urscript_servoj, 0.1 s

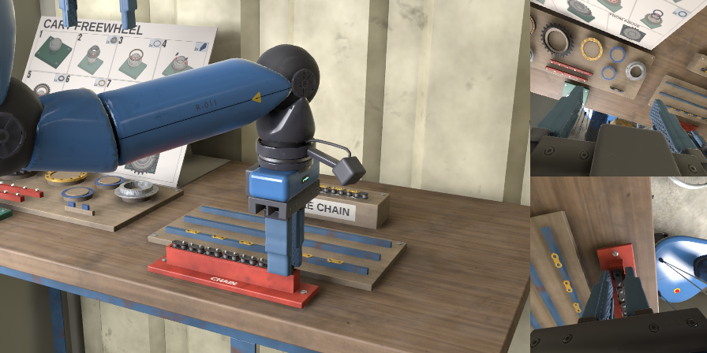R joints 42 0 99 0 -99 -122, 347 -456 47, 0 0 -100, -99 17 0, 20. L joints -28 50 65 0 -115 28, 616 -67 294, 0 0 -100, 0 -100 0, 94. Torso joints 806. Base. Camera -433 -676 420, 91 29 -31, 30 -95 0
servoj([0.7328, 0.0053, 1.7223, 0.0003, -1.7232, -2.1338]) # right
rq_move(202) # right
servoj([-0.4855, 0.8778, 1.1303, 0.0000, -2.0083, 0.4857]) # left
rq_move(0) # left
set_torso([0.806])
set_base([0.000, 0.000, 0.0000])

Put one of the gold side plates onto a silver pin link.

rq_move(188) # right
